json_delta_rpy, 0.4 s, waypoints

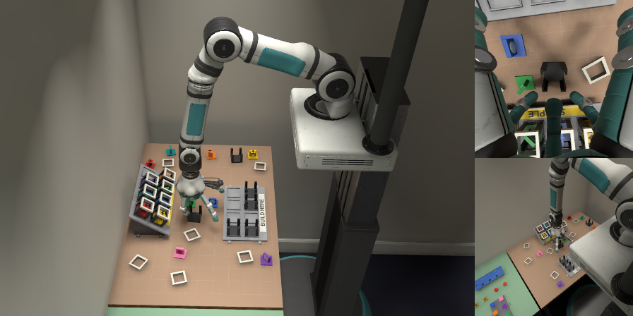R 491 48 917, 0 0 -100, 87 50 0, 101, tips 0 -119 127, 111 -36 129, 22 29 146, 12 -17 93, -35 -11 147. Base. Camera 361 1300 2219, -1 -76 -65, -100 0 3

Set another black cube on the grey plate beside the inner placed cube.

{"arm": {"position": {"x": 0.7, "y": 0.7, "z": -18.0}, "rotation": {"roll": 0.0, "pitch": -0.2, "yaw": 0.0}, "thumb": {"thumb_x": 0.0, "thumb_y": -0.4, "thumb_z": 0.0}, "index": {"index_x": 0.1, "index_y": 0.0, "index_z": -0.1}, "middle": {"middle_x": 0.1, "middle_y": 0.1, "middle_z": -0.1}, "ring": {"ring_x": -0.1, "ring_y": 0.1, "ring_z": 0.0}, "little": {"little_x": -0.1, "little_y": 0.0, "little_z": -0.1}}}
